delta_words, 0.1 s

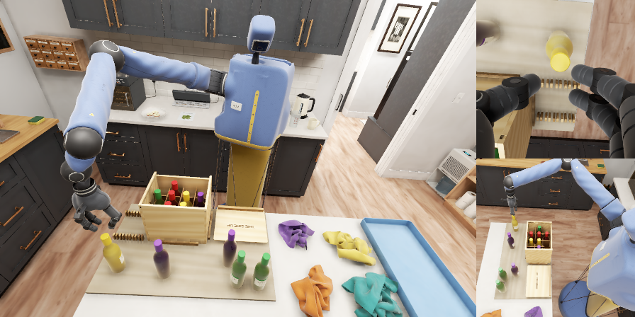R -433 713 496, 1 100 1, -100 1 0, 32, tips 0 -28 177, 15 27 178, -15 27 178. Base. Camera 1016, 5 59 80, 100 -9 0

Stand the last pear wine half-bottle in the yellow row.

R left 8 down 1 near 14 tipnear 1 tipleft 1 open 1t500500500i500500500m500500500 B500500500
